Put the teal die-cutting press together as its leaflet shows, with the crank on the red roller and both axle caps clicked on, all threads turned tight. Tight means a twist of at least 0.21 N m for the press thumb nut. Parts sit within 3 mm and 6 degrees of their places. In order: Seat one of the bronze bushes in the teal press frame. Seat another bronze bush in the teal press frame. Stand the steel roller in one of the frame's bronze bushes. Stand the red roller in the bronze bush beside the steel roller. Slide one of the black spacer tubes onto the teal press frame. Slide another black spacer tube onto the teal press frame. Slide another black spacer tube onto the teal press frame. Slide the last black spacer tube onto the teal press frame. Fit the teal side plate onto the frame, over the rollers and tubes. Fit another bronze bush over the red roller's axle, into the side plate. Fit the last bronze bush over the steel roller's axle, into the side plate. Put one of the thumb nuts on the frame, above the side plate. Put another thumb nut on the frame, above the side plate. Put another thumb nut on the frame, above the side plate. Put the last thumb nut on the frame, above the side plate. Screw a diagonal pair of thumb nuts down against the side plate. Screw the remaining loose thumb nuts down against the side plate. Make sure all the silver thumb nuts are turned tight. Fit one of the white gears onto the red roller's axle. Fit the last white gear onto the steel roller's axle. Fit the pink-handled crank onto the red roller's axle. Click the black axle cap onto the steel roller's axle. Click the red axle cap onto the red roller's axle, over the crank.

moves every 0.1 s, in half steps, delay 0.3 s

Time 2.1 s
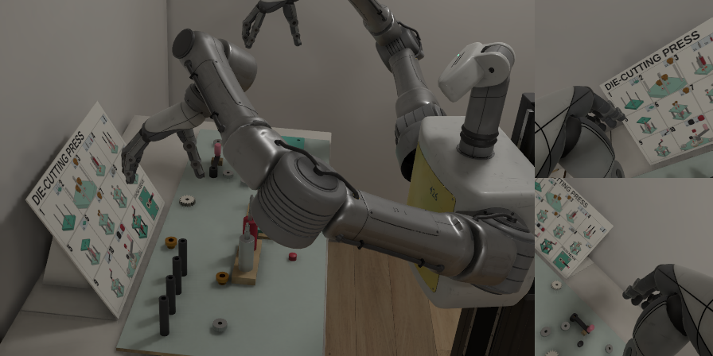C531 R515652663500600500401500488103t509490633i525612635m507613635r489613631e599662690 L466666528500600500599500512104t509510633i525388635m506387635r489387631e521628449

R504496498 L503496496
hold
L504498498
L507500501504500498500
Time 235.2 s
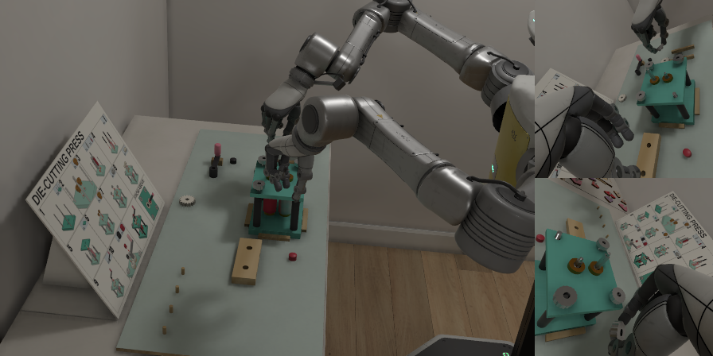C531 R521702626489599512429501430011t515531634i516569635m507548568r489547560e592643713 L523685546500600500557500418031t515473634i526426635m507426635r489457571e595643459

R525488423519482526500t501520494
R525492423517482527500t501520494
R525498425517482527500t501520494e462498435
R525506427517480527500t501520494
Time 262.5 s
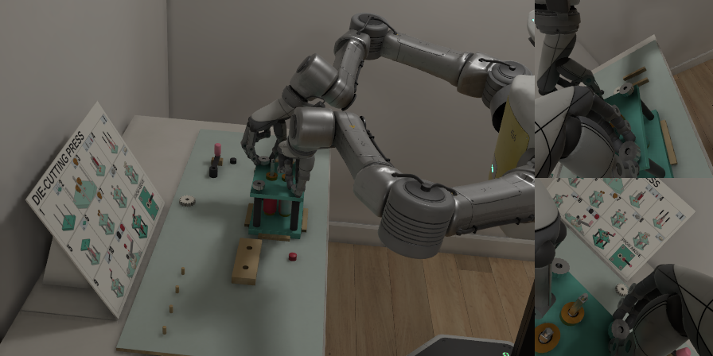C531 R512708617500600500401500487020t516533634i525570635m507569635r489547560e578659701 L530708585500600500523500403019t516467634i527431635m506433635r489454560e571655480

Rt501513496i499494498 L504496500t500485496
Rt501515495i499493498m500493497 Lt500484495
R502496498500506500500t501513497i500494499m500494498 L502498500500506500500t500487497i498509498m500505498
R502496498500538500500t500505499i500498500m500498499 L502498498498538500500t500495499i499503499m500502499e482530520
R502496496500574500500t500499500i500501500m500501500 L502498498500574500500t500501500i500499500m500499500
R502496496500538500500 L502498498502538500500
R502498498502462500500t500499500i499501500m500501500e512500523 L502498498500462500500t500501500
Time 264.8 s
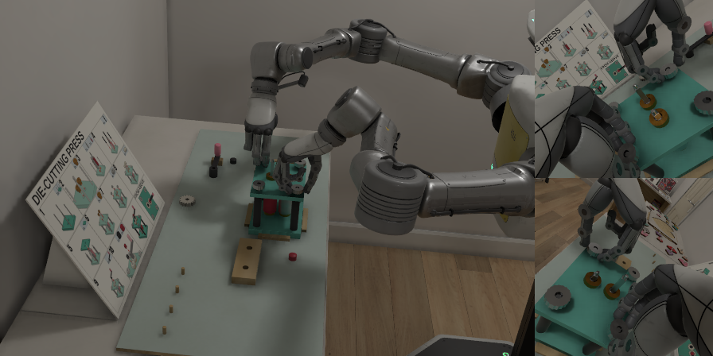C531 R512707617500600502463502407024t515530635i526572636m507569636r489544571e581658704 L531708586501600499596499474022t515469634i526432636m506431636r489457571e566656488

R504500498500598502500t502518494r500500497 L498496496502600500500t501484496r500500497
R504500496502598502500t501513497i499494498m500494498 L498496496502598500500t501488497i499507498m500507498
R502500496502600502500t500503500i500498500m500498500r500500501 L496496498502598500500t500497499i500502499m500502499r500500501e476534526
R502498496502594500500t500499500i500500501m500501500 L498496498504592500500t500501500i499500500m499500500r500500502
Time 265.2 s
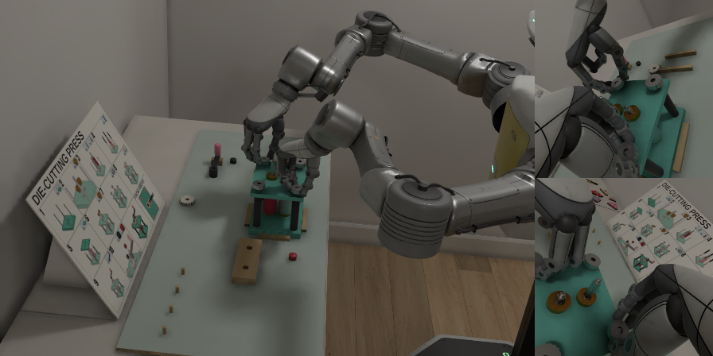C531 R512708617501600500410501456019t516534634i526570636m507569635r489544568e581659704 L531708586500600499553499415020t516468634i526432635m507432635r489457567e571654480

R502500496502528500500t500499500i500501500 L500496498502528498500i499500500m500499500
R502500498502450500500m500501500 L502498500500448498500t500501500i499500500
R504498504500408502500t500500499i500502500m500501500 L504496502498406500500t500502500m500499500
R505498506500398502500t500498499i500504500m500503500e533504553 L506496501500398502500t499503500i500500499m500497499e512506479
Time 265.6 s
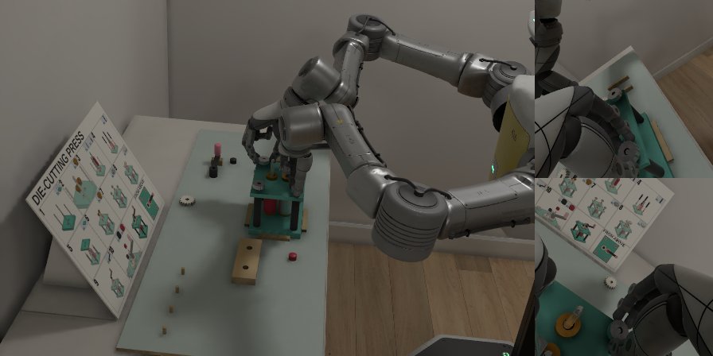C531 R512708616501600499402501519023t515531635i526570636m507570636r489544569e575658695 L530708585500600500491500400023t515468634i526429636m506431636r489457567e568659483

R500500504500396500500t500497500m500503500 L504498502502396502500m500497499e494536503
R498498502498396500500m500503499 L502500502502396502500i500499499
R498498502498396500500m500501500r500500501 L502498502500396504500
R500498504498398498500m500499500 L502496504500396504500i500499500r500500501
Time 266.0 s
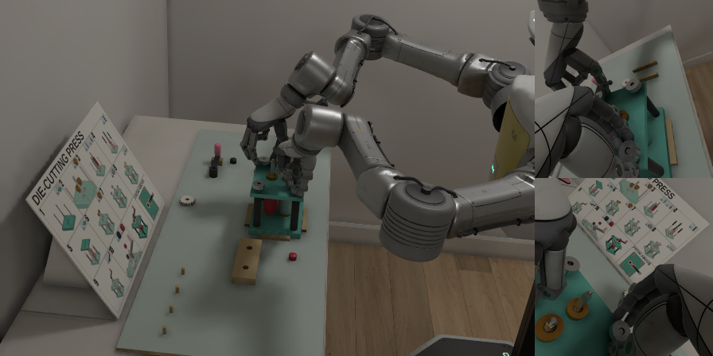C531 R512708617500600501410501456027t515530634i526573636m507573635r489544569e581659705 L531708585501600499553499415027t515471634i526428635m506428635r489457567e570659480

R502496500498396498500t501503500i500497500r500500502 L503496506500394502500t500498500i500501500m500501500r500500504
R502496498498392498500t501506500i500494500m500495500 L502498504498392500500t501495500i500504500m500504500e453486601
R502498498498408498500t501506500i500494500m500495500 L502496504496410502500i500508500e466456588
R504498498500486498500t501505500i500494500m500495500 L502494502496488502500t500501500i500503501m500504501
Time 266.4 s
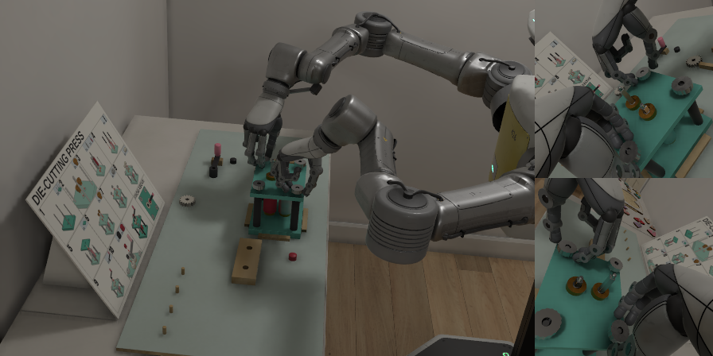C531 R512708617500600501465501406030t515528635i526574636m507574635r489544570e579661702 L530708585501600501597500476029t515471634i526427635m507427635r489457568e563662491

R504498498502568498500t500500499i499498500m500495500 L502496500498566502500i500504501m500504501
R506498497502602500500t501505498i499495498m500498499 L504496498500600502500i500503500m500504500
R506498499498604500500t501512497i498492498m500496498r500500498 L502496496502606502500t501493499m500501499
R506500499498602502500t502519495i499491497m499493497r500500497 L502498498502604500500t501487497i499506497m500504497r500500497
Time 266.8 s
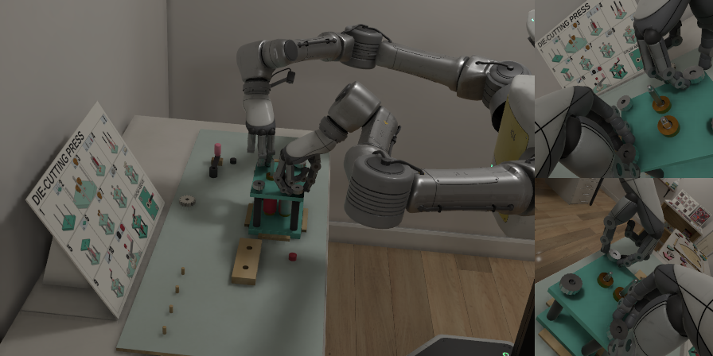C531 R511708617500600501497501400022t515532635i527570636m507569636r489544571e577662699 L530708586501600500600499508024t515471635i526432636m507431635r489457571e562657496

R506498499498600502500t502519495i498491498m499493497r500500497e505512510 L502498500502600500500t502481495i498509496m500506496
R506498497498598502500t502518495i498490497m499492497r500500497 L502498498504598500500t501483495i498510496r500500497
R504500496498598502500t501518495r500500497 L500498498504598500500t501484496i498511497m500507498r500500497
R502500496500600500500t501511497i499493498m500495498r500500499 L500496498502600500500t501491498i499507499m500504499r500500499
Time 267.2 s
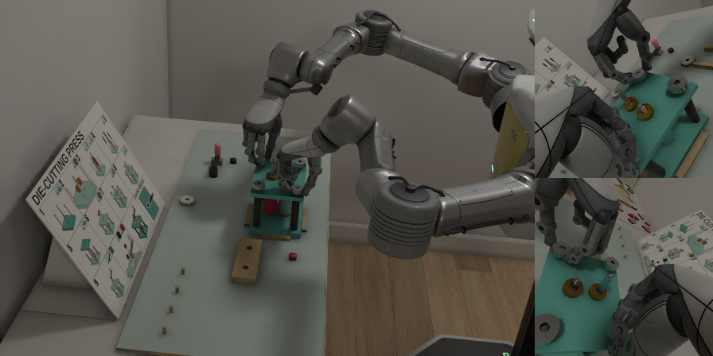C531 R512708617501600501429501429019t516533634i526569636m507569635r489544569e582658706 L530708585500600498578499437021t515469634i526431636m507433635r489457570e569658481

R502498496502602500500t500502500i500499500m500499500r500500501 L500496498502600498500t500499500i500501500m500501500r500500501
R502498496502584502500t500499500i500501500m500501500r500500502 L500496500504584498500t500501500i500501499m500500499
R502498496502512502500m500501500e493498487 L502498500502512500500t500502500i500500499m500500499
R504498500502438500500t500500499i500502500m500501500 L504498500498438500500t500502500m500499500
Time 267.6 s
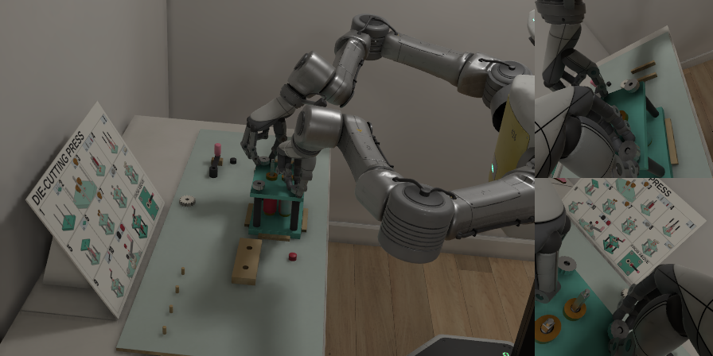C531 R512708617501600499400501494020t516533634i526569636m506568635r489544566e577660698 L530708585499600499516499401020t516468634i526430636m507432635r489457567e569658482

R506498503502406500500t500501499m500501500 L506496501498404500500i499500500m500499500
R502498504500400500500t500497500i500504500m500504500 L506496503502400502500t500502500i499500500m500498500e509506487
R498500502500400500500i500504500m500504499 L502498502502400502500m500499499e494536499
R498500502498398500500 L502500500502398502500
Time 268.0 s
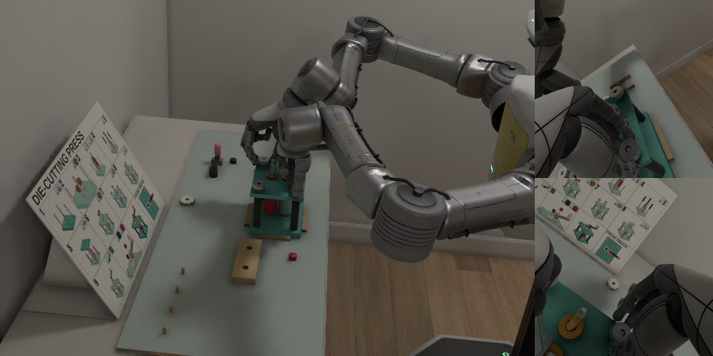C531 R512708616501600500401501488024t515531634i526571636m506571636r489544568e579660701 L530708585500600499522499402025t515470634i527428636m507430635r489457568e571655480

R500498504498398500500t500499500m501500500r500500502 L502498502500396502500i500498500m500498500r500500501
R500496504498398500500i500499500r500500503 L505496506500396502500
R500498500498396498500t501504500i500495499m501498500r500500503 L503496506498394502500t500498500i500504499m500500501r500500503
R500498498498392498500t501506500i500492499m500495500 L502498504498392502500t501496501i500507500m500503501e455484599
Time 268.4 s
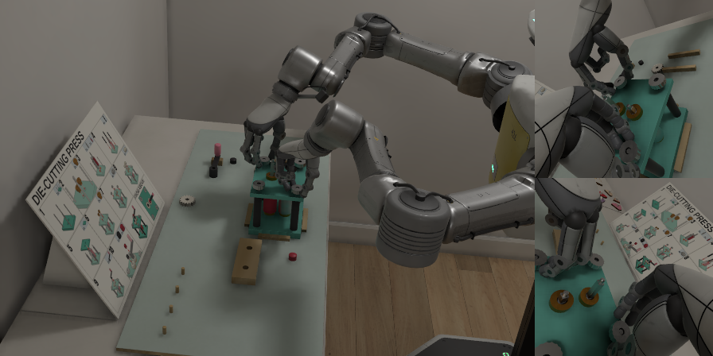C531 R512708616500600501435501424031t515528634i526575636m506575635r489544568e582660705 L530708585501600500582499443027t515471634i526428636m507429634r489457569e567660484

R502498496498414498500m500495500 L502498502498416502500m500504501e470460585
R506498497500496498500t501505500i499499500m500495500 L502496502498496502500t500501500i500505500m500505500e501464508
R506496499502572498500t500500499m500494500 L502494500498572502500i500501500m500505500e525506441
R508496499500602500500t501506498i499496499m500498499 L504496498498602502500t501490498i499503499m500502499r500500499
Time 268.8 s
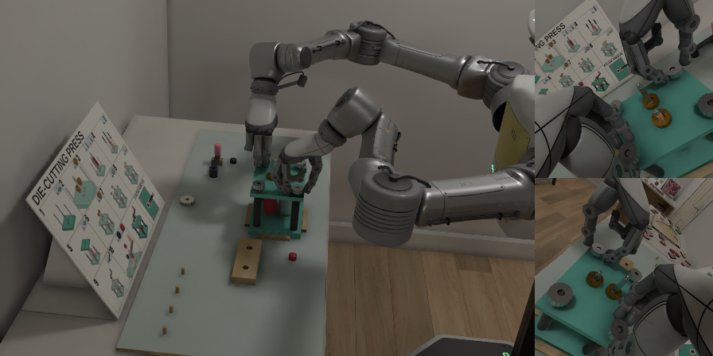C531 R511708617499600500504500400023t515531635i526571636m507571635r489544571e575665695 L531708586501600501599499515024t515470635i526431636m507429635r489457571e560657500

R506498497498604500500t501511497i499491498m499495497r500500497 L504498496500604502500t502483496i498507497m500504497r500500497
R506500499498600500500t502518495i499489497m499492496e518488524 L502498498502602500500t502479494i498511496m500507496
R506500497500598500500t502518495r500500497e500514502 L500498498504600500500t501482495i498512496r500500497
R504500498500598502500t501517495r500500497 L500496498504600500500t501483495r500500497
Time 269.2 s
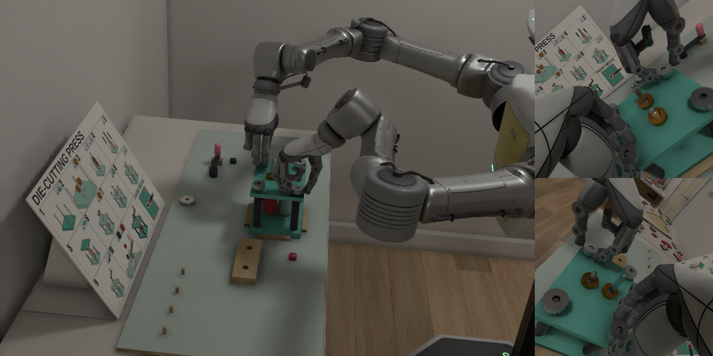C531 R512708617500600501458501409022t515532634i526570636m507569636r489544571e581658705 L530708586500600499595499468021t515469634i526432636m507432636r489457571e566658487

R504498496500600502500t501517495r500500497 L500498498502598500500t501483495r500500497
R504498496500582502500t501517495r500500497 L500496498504580500500t501483495r500500497
R502498496500542502500t501517495r500501497 L500496500504542500500t501483495r500499497
Rt501517495r500501497 Lt501483495r500499497
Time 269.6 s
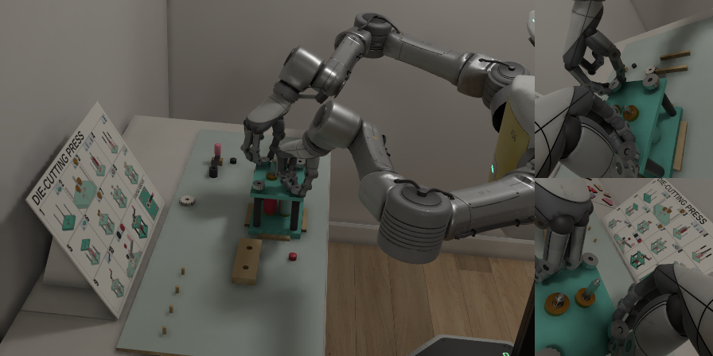C531 R512708617501600500408501460019t516533634i526569636m506568635r489544567e580660703 L530708585500600499549499413020t516467634i526431636m507432635r489457567e571656480

R502498498502502500500t501517495r500501497 L502496500t501483495r500499497
Rt501517495 Lt501483495
Rt501517495r500501498 Lt501483495r500499498
Rt501517495 Lt501483495
